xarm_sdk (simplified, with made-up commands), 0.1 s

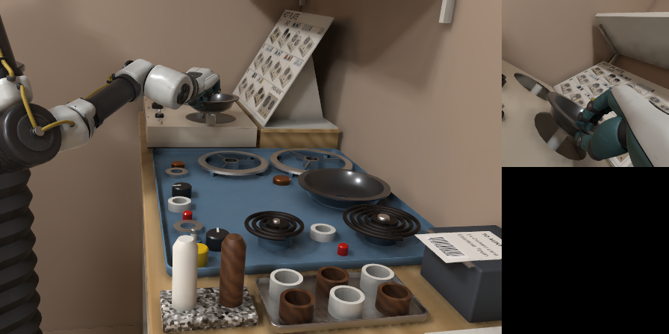R 511 -254 112, 66 21 -72, 68 23 69, 0, tips 15 38 123, 24 52 125, 6 53 125, -10 43 56, -22 42 51. Base. Camera -422 -1060 369, 78 54 -32, 59 -81 6
arm.set_servo_cartesian([510.7, -253.9, 112.1, 136.0, 0.7, 108.2])
arm.set_gripper_position(0)
arm.move_thumb(14.9, 37.8, 123.2)
arm.move_index(24.1, 51.7, 125.0)
arm.move_middle(6.5, 53.2, 124.5)
arm.move_ring(-10.1, 43.1, 55.8)
arm.move_little(-22.1, 42.1, 50.7)
base.move(0.0, 0.0, 0.0)

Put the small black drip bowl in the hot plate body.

arm.set_servo_cartesian([512.2, -253.1, 109.9, 135.6, -0.4, 108.2])
arm.set_gripper_position(5)
arm.move_thumb(15.1, 46.9, 120.2)
arm.move_index(22.0, 45.7, 122.2)
arm.move_middle(5.5, 48.2, 122.1)
arm.move_ring(-10.2, 43.3, 55.7)
arm.move_little(-21.7, 42.1, 50.6)
